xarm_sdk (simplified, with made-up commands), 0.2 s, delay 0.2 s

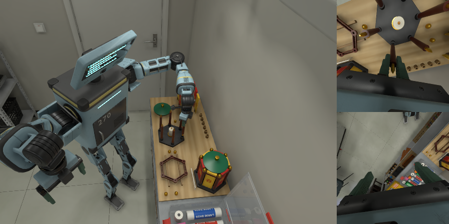R 378 -453 593, 0 0 -100, 0 100 0, 110. L 406 319 196, 0 1 -100, -18 98 1, 16. Base. Camera 801 -552 1273, -36 60 -72, 83 55 4
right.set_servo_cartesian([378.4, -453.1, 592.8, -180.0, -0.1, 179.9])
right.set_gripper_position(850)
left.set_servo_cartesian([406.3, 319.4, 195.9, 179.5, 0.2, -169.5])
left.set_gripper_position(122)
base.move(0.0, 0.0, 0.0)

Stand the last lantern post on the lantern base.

right.set_servo_cartesian([378.5, -452.9, 592.4, -180.0, -0.1, 179.9])
left.set_servo_cartesian([405.0, 319.4, 194.9, 179.8, -0.2, -169.5])
left.set_gripper_position(0)
